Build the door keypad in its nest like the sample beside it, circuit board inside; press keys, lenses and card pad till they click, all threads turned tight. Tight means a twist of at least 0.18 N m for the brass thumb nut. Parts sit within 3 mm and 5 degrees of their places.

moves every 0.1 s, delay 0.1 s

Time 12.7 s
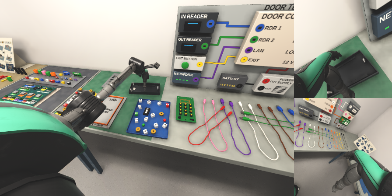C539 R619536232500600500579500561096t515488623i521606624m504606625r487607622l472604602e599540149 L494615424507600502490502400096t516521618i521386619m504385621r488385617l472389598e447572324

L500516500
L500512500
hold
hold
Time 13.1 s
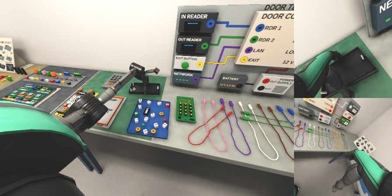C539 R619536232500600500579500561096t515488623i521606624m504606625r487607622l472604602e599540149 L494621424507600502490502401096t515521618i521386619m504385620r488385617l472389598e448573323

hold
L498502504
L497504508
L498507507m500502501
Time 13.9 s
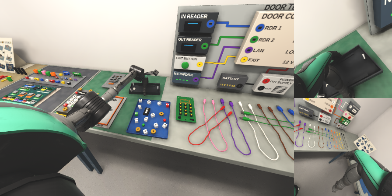C539 R619536232500600500579500561096t515488623i521606624m504606625r487607622l472604602e599540149 L493625426507600501490502401096t515521618i521386619m504386621r488385617l472389598e451572324

Lt500498501i500504502m500502501r500504502l500508505
Lt500492505i500509505m500508505r500509505l500509506
Lt500489506i500512506m500512505r500513504l500508505
Lt500488505i500500499m500512503r500512503l500504502
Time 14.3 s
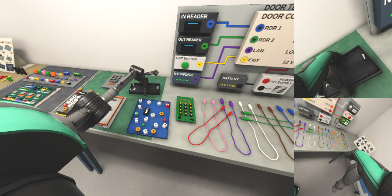C539 R619536232500600500579500561096t515488623i521606624m504606625r487607622l472604602e599540149 L493625426507600502490503401096t515519620i521389622m504390623r488390620l472397603e451572324

Lt500492502i500506502m500499499r500499500l500499499
L500502500t500482505i499509503m500498499r500502501l500496498
Lt499474505i500514504m500501499r500503501l499494497
Lt499475505i499515504m500504500l499497499
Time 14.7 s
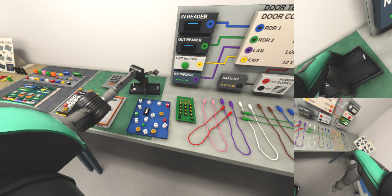C539 R619536232500600500579500561096t515488623i521606624m504606625r487607622l472604602e599540150 L493624427507600502490503401096t516517621i521389622m504392624r487393621l473399604e451572324

Lr500505501
Lt499478504i500515505m500505501r500502501
Lr501506502
Lr501502501
Lt498479504r501504501
L500501500
L500492500
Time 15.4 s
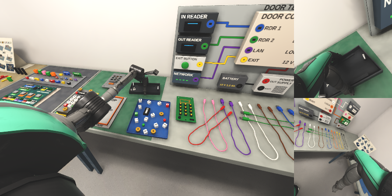C539 R619536232500600500579500561096t515488623i521606624m504606625r487607622l472604602e599540150 L493624427508600502490503401096t516515622i521388622m504392624r488392621l472397603e451572324

L499480499
L499466499
L496460497499502500500t500479504i499514503m500512502r500502501l500501501
L488464490500511500500t501507499i500496498m500505501r499505500l500503502
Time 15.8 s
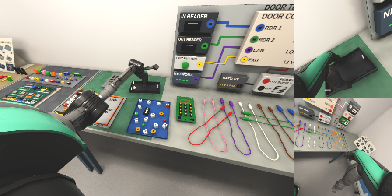C539 R619536232500600500579500561096t515488623i521606624m504606625r487607622l472604602e599540149 L493614426507600502490503401080t514497625i521407628m504397624r488396622l472397603e449571325

L477475480500520500500i500495498
L475487479499521500500i500495498
L485495488499512500500i500495498
Lt500501500
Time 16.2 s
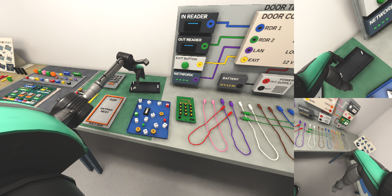C539 R619536232500600500579500561096t515488623i521606624m504606625r487607622l472604602e599540150 L485605420507600500467503406086t515505624i520408628m504401625r487400622l472400605e437571323

Li501495498
Lt500502500i501491498m500498500r500498500l500499499
L504503504500498500500t500507499i501486497m500492500r500492500l500495497
L507507509500494500500t500512495i500482493m500487496r500487496l500491494
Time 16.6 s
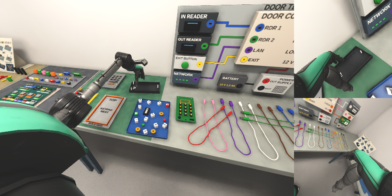C539 R619536232500600500579500561096t515488623i521606624m504606625r487607622l472604602e599540149 L484605419507600500466502406088t515506624i521406628m504401625r487400622l472400605e435571322

L511510513500491500500t500512494i500485493m500487495r500487495l500490494
L513511516500490500500i500490495l500492494
L513513515501491500500i500492496m500496498
L510516512501492500500i500494496
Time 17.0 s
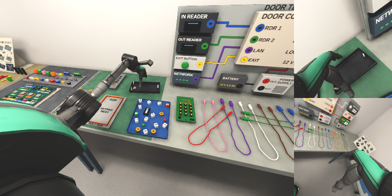C539 R619536232500600500579500561096t515488623i521606624m504606625r487607622l472604602e599540149 L489609424508600500476502403096t515520619i521390623m504387621r487386618l472390598e443570325

L506515508501495500500
L502511504
L500507501
L500504500
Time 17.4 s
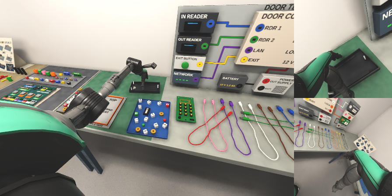C539 R619536232500600500579500561096t515488623i521606624m504606625r487607622l472604602e599540149 L492615428508600501484502401096t515520618i521388622m504385620r487385617l472388596e450569326

hold
L500500500
hold
hold
L502504504500496500500
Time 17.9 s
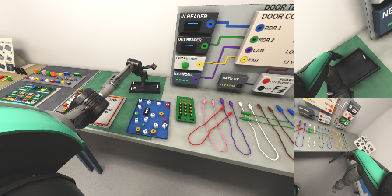C539 R619536232500600500579500561096t515488623i521606624m504606625r487607622l472604602e599540149 L492616428507600501484503401096t515521618i521388622m504385620r487385617l472388596e450570325

L505508507500493500500
L505510506500494500500
L503511503
L500512501
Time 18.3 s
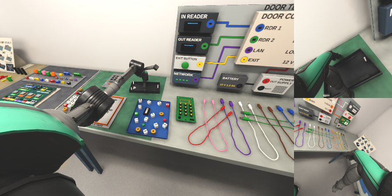C539 R619536232500600500579500561096t515488623i521606624m504606625r487607622l472604602e599540149 L493620430507600502491502400096t515521618i521388622m504385620r487385617l472388596e454568326

L500511500
L499506500
hold
L500500500i500495496
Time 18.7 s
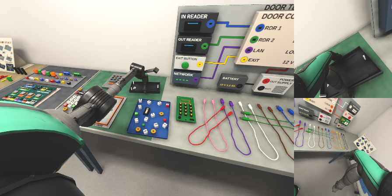C539 R619536232500600500579500561096t515488623i521606624m504606625r487607622l472604602e599540149 L493623430507600502491503400096t515521618i521388621m504385620r487385617l472388596e456568326

Lt500498501i500505502m500502501r500504502l500504503
Lt500493505i500511504m500508505r500509505l500509507
Lt500490506i500506503m500512505r500513504l500511508
Lt500496502m500512503r500512502l500509506
Lt501490503i500504501m500499499r500505501l500504502
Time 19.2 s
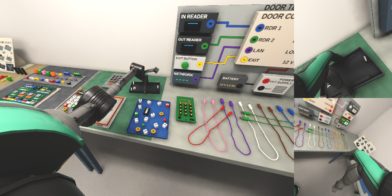C539 R619536232500600500579500561096t515488623i521606624m504606625r487607622l472604602e599540150 L493623430507600502491503400096t515521620i521394624m504392624r487393621l472395602e456568326

Lt500480505i500511503m500499499r500503501
Lt499469506i500517504m500502500r501504501
Lt499468505i500519505m500506501r501506501
Li500520505
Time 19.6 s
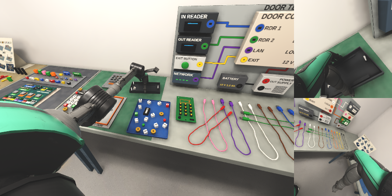C539 R619536232500600500579500561096t515488623i521606624m504606625r487607622l472604602e599540150 L493623430507600502491503400096t516517621i521393624m504394624r487395621l473402606e456568326

Lr501507502
Lt498470504
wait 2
L500502500
L500500500t497472504
L500498500
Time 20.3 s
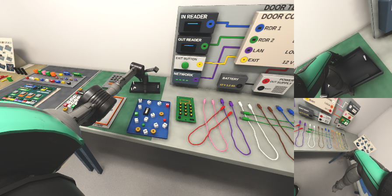C539 R619536232500600500579500561096t515488623i521606624m504606625r487607622l472604602e599540150 L493622430508600501491502400096t516516622i521393623m504393624r487394621l473402606e457568327

L499497500
L499495500
L500493500
L500493500
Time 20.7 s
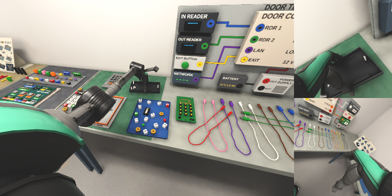C539 R619536232500600500579500561096t515488623i521606624m504606625r487607622l472604602e599540149 L493621430507600502491502400096t516516622i521393624m504393624r487394621l473402606e456568326

L500494500t496473504i499521505m501507501
hold
L500498500
hold
hold
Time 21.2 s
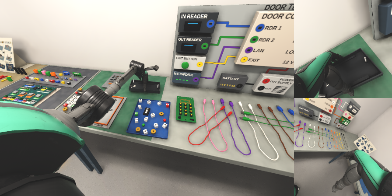C539 R619536232500600500579500561096t515488623i521606624m504606625r487607622l472604602e599540149 L493620430507600502491503400096t515516622i521394624m504393624r487393621l473402606e455568326

hold
L500497500
L500495500
L500494500t498474504
L500494499
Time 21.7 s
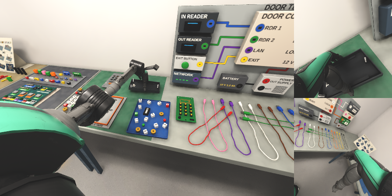C539 R619536232500600500579500561096t515488623i521606624m504606625r487607622l472604602e599540149 L493619430507600502491503400096t514516622i521395624m504393624r487393621l473402605e455568326

L500496499t502471504i500514502m500511502r500504501l500498499
Lt502511499i501491498m499502500r499500499l500499499
hold
Li500486498
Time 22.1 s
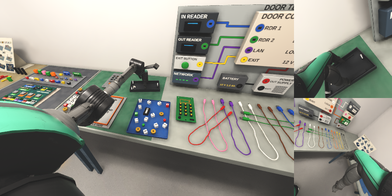C539 R619536232500600500579500561096t515488623i521606624m504606625r487607622l472604602e599540149 L493617430507600502491503400071t515494626i521415629m504402626r488400622l473403606e455568327

Li500487497l499497499
Lt501504499i500489497m500497500r500498500l499495498
L500495500t501508498i500488496m500492500r500492499l499491495
L500488500t500513495i500484494m500487497r500487496l500491494
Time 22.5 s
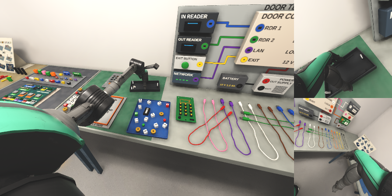C539 R619536232500600500579500561096t515488623i521606624m504606625r487607622l472604602e599540149 L493617430507600502491503400090t515507624i521403627m504399625r487399622l472400605e455568327

L500483500t500513494i500483492m500487495r500487495l500493495
L500483500i501487494l499492494
L499488500i501491495l499494496
Li501494496
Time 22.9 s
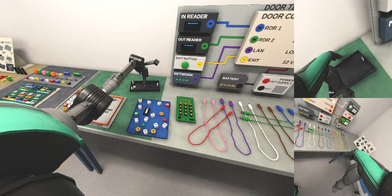C539 R619536232500600500579500561096t515488623i521606624m504606625r487607622l472604602e599540149 L493611430507600502491503400096t515520618i521390622m504385621r487385617l472390598e454567327

Li500495497
Li500496497
Li500496497
Li500496497 B503505497
Li500496497 B509513491
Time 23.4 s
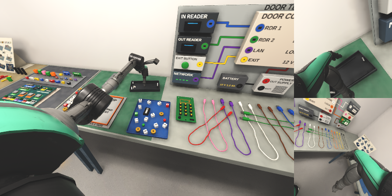C539 R619536232500600500579500561096t515488623i521606624m504606625r487607622l472604602e599540149 L493610430507600502491503400096t515521618i521388622m504385620r487385617l472388596e453566327

Li500496497 B514519487
L498504504i500496497 B513517489
hold
hold
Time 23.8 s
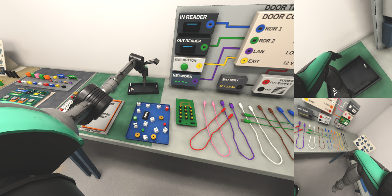C540 R619536232500600500579500561096t515488623i521606624m504606625r487607622l472604602e600540147 L493611430507600501491502400096t515521618i521388622m504385620r487385617l472388596e454566325

hold
Li501496497
Li501496497
Li501496497
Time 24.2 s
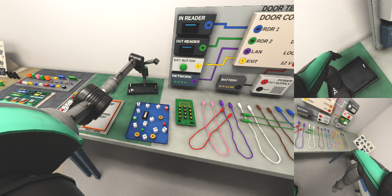C539 R619537232500600501579500561096t515488623i521606624m504606625r487607622l472604602e598540151 L493609431507600503491503400096t515521618i521388622m504385620r487385617l472388596e453567329

Li500496497
Li500496497
Li500496497
Li500496497
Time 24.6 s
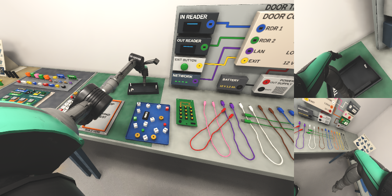C539 R619536232500600500579500561096t515488623i521606624m504606625r487607622l472604602e599540149 L493611430507600502491502400096t515521618i521388622m504385620r487385617l472388596e453566327

Li500496497
L496504497499497502500i500496497
L493509493498494504500i500496497
L492511491498493505500i500497497
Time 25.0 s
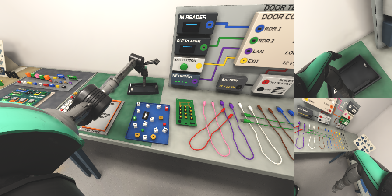C539 R619536232500600500579500561096t515488623i521606624m504606625r487607622l472604602e599540149 L492611429505600501494502400096t515521618i521388622m504385620r487385617l472388596e453567327

L494511491498494504500i500497497
L496509494498496503500i501497497
L498507498i501496497
L500504500
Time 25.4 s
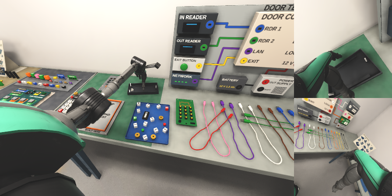C539 R619536232500600500579500561096t515488623i521606624m504606625r487607622l472604602e599540150 L489616426500600499501499400096t515521618i521388622m504385620r487385617l472388596e452569326

L500502500i500496497
L500501500i500496497
Li500496497
Li500496497
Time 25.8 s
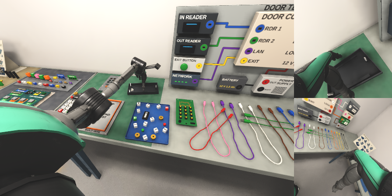C539 R619536232500600500579500561096t515488623i521606624m504606625r487607622l472604602e599540149 L490617426500600499501499400096t515521618i521388622m504385620r487385617l472388596e452569326

Li500496497
Li500496497
Li500496497
Li500496497
L500504499i500496497
L500509500i501496497
L500511500i501496497
L500510500i501496497
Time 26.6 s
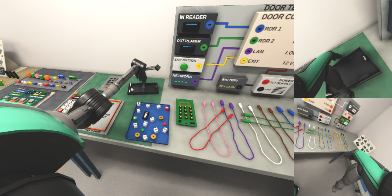C539 R619536232500600500579500561096t515488623i521606624m504606625r487607622l472604602e599540149 L490619426500600499501499400096t515521618i521388622m504385620r487385617l472388596e453570325

L499510500i500496497
L499509500i500496497
L500506500i500495497
Li500495496
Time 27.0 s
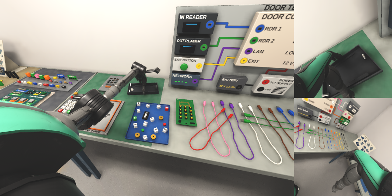C539 R619536232500600500579500561096t515488623i521606624m504606625r487607622l472604602e599540149 L489623426500600499501499400096t515521618i521387621m504385620r487385617l472388596e453571325

Li500496496
Lt500499501i500503500m500502501r500501501l500502502
Lt500493504i500509504m500507504r500507504l500507506
Lt500489506i500502501m500512505r500512505l500510507
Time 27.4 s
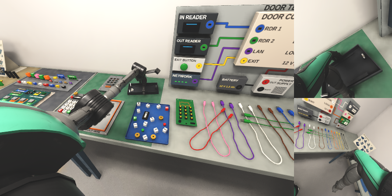C539 R619536232500600500579500561096t515488623i521606624m504606625r487607622l472604602e599540149 L490624426500600499501499400096t515521618i521386619m504386621r487385617l472388597e454571325

Lt500488505i500499499m500512504r500512504
Lt500498500i500504501m500499499r501500500
Lt500494501i500507503m500498499r501502501
Lt499490502i500509504m500500499r501503501
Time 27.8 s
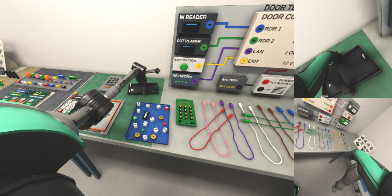C539 R619536232500600500579500561096t515488623i521606624m504606625r487607622l472604602e599540150 L490623426500600499501499400096t516517621i521389621m504391624r487392620l472398603e454571325

Lt499489503m500503501r500501500
hold
Li500508503
Lr500501500
Lt499491502
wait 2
L499499501
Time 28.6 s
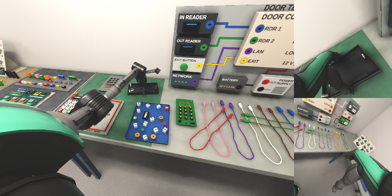C539 R619536232500600500579500561096t515488623i521606624m504606625r487607622l472604602e599540150 L490623426500600499501499400096t515514622i521389622m504390624r487391620l472398604e454571325

L499498502501499500500
L499495502
L500493501
L500491500
L500492499
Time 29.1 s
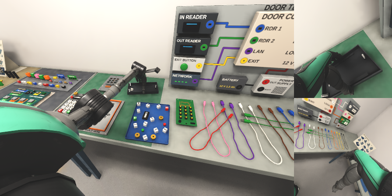C539 R619536232500600500579500561096t515488623i521606624m504606625r487607622l472604602e599540149 L489622426500600499502499400096t515514622i521389622m504390624r487390620l472398604e453570325

L500493499
L500495500
hold
hold
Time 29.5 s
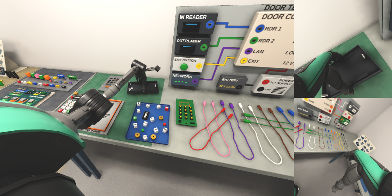C539 R619536232500600500579500561096t515488623i521606624m504606625r487607622l472604602e599540149 L489620427500600500502500400096t515514622i521389622m504390624r487390620l472398604e453570325

hold
L500488499
L499475499500501500500
L496464497500503500500t499493501m501503500
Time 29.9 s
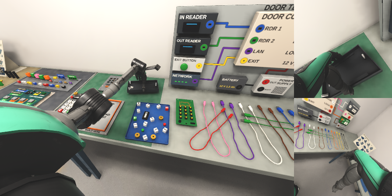C539 R619536232500600500579500561096t515488623i521606624m504606625r487607622l472604602e599540149 L489616426500600500502500400096t515514622i521389622m504390624r487390620l472398604e452570325

L493462492499507500500
L483472481499516500500
L473485471500525500500
L466494464500530500500
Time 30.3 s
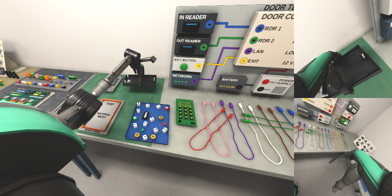C539 R619536232500600500579500561096t515488623i521606624m504606625r487607622l472604602e599540149 L486604423500600499490499400096t516513622i521389622m504390623r488390620l472398604e444570325

L464497463499532500500
L464499462499533500500e446494477
L465499463499533500500
L466499463499533499500t498494501m500504501r500503501
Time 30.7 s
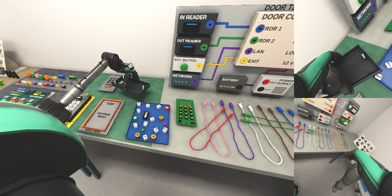C539 R619536232500600500579500561096t515488623i521606624m504606625r487607622l472604602e599540149 L470603406499600500443499418096t516513622i521389622m504390623r488390620l472398604e420571315

L465499463499533499500
L464499463500533499500
L465498464500532500500
L465498464499532500500
